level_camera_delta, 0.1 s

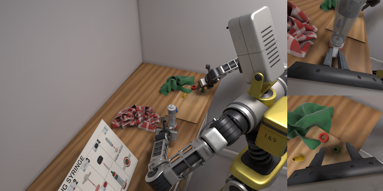R 319 990 1306, -17 83 53, 95 -1 31, 68. L 72 1011 958, 24 53 81, 96 0 -29, 17. Base. Camera 1036, -5 62 78, 100 8 0

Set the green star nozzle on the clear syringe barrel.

R500512500500500500500 L500500500500500500483 B500500500
